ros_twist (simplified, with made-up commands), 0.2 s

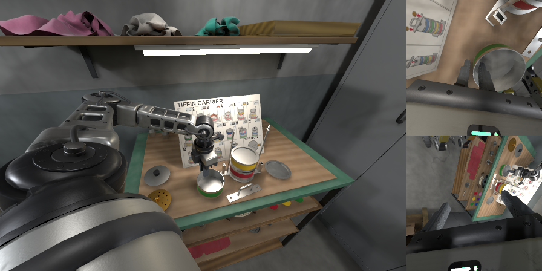R 223 -260 1267, 11 52 -85, -13 85 50, 110. L 341 336 919, 0 0 -100, -22 -97 0, 19. Base. Head 49 35. Camera 98 66 1354, 54 61 -58, 75 -66 0

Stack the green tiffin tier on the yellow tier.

right_twist: {linear: {x: 0.000, y: 0.000, z: 0.000}, angular: {x: 0.00, y: 0.00, z: 0.00}}
right_gripper: {position: 0.110}
left_twist: {linear: {x: 0.000, y: 0.000, z: -0.002}, angular: {x: 0.00, y: 0.00, z: 0.00}}
left_gripper: {position: 0.000}
cmd_vel: {linear: {x: 0.000, y: 0.000}, angular: {z: 0.00}}
head: {pan: 0.00, tilt: 0.00}
